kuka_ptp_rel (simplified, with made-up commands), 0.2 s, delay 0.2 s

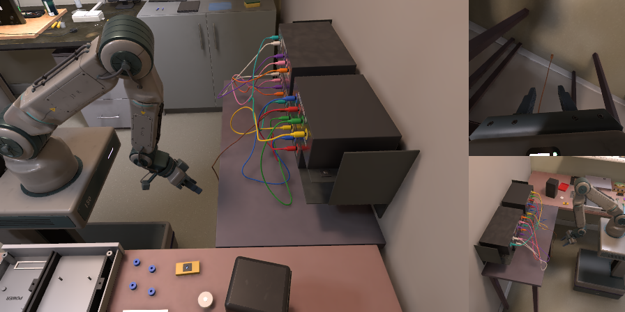R joints 0 54 14 144 12 -52 -40, 440 84 667, 56 8 -82, -49 84 -25, 44. Torso joints 445. Base. Camera 617 -540 1427, -4 71 -70, 100 1 -4

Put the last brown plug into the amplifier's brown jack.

PTP_REL {A1 0.82, A2 10.43, A3 -0.23, A4 -7.31, A5 -2.32, A6 -6.35, A7 5.01}
